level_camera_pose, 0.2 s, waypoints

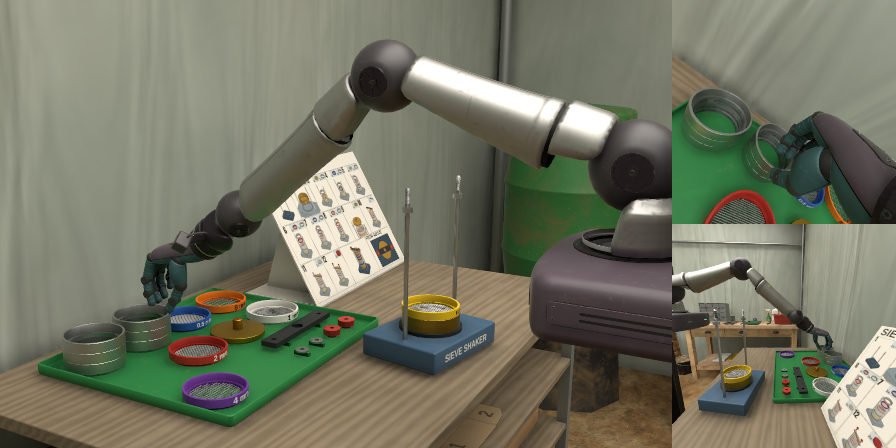R -304 454 1359, -22 97 13, -84 -25 49, 20, tips 15 29 125, 21 64 126, 4 64 125, -13 65 122, -28 67 109. Base. Camera 551, 0 23 97, 100 0 0
R424614590478597513416475549020t500500500i500500500m500500500r500500500l500500500 B500500500

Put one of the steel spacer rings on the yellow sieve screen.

R421615590477597513416474548020l500499500
